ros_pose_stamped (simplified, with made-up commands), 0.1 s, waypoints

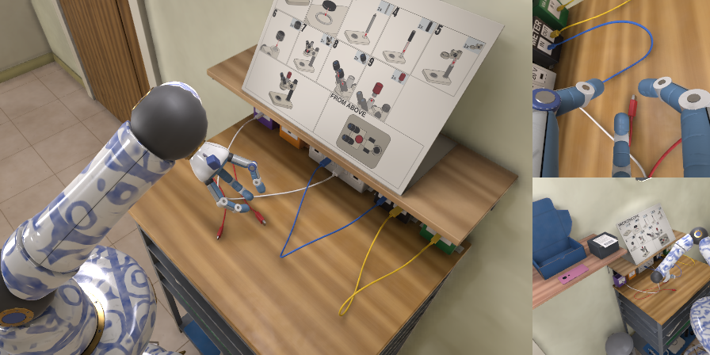R 481 104 954, 50 -64 -59, -69 12 -72, 42, tips 0 -29 147, 25 15 146, -25 15 146. Camera 259 -422 1655, 30 60 -75, 90 -44 0
pose: {position: {x: 0.4808, y: 0.1038, z: 0.9544}, orientation: {x: -0.485, y: 0.747, z: -0.453, w: 0.042}}
gripper: {position: 0.0421}
thumb: {thumb_x: 0.0000, thumb_y: -0.0292, thumb_z: 0.1466}
index: {index_x: 0.0250, index_y: 0.0147, index_z: 0.1465}
middle: {middle_x: -0.0249, middle_y: 0.0148, middle_z: 0.1464}

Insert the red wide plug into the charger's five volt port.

pose: {position: {x: 0.4734, y: 0.1036, z: 0.9379}, orientation: {x: -0.392, y: 0.812, z: -0.427, w: 0.065}}
gripper: {position: 0.0436}
thumb: {thumb_x: 0.0000, thumb_y: -0.0298, thumb_z: 0.1466}
index: {index_x: 0.0259, index_y: 0.0153, index_z: 0.1465}
middle: {middle_x: -0.0259, middle_y: 0.0155, middle_z: 0.1464}
